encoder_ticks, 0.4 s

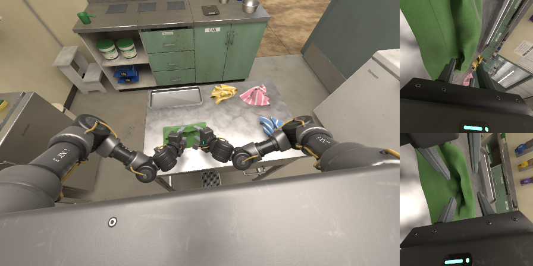R joints 48 26 -117 109 50 -49 -29, 481 -33 904, 76 46 -46, 53 -1 85, 49. L joints 61 13 -141 107 74 -66 -27, 479 33 905, 80 -34 -50, 53 -1 85, 49. Torso joints 858. Base. Head -7 60. Camera 115 -9 1536, 49 -6 -87, -12 -99 0
2596,2342,719,3283,2619,1486,1722,49,2738,2197,448,3271,2887,1300,1737,49,858,0,0,2048,1969,2733

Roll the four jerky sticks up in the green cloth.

2670,2383,789,3351,2284,1375,2014,57,2710,2340,729,3359,2319,1266,2034,57,858,0,0,2048,1969,2733
